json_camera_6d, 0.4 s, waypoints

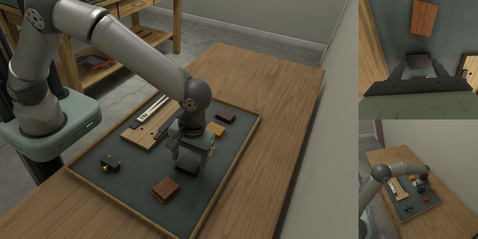R 27 116 693, -3 75 66, -89 -33 33, 73. Camera 578, 3 -76 -65
{"arm": {"position": [0.027, 0.116, 0.693], "rotation": [-0.463, 0.573, -0.676, -0.886, -0.325, 0.331], "gripper": 0.073}}

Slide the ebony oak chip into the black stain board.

{"arm": {"position": [0.027, 0.122, 0.698], "rotation": [-0.464, 0.573, -0.675, -0.885, -0.324, 0.333], "gripper": 0.073}}
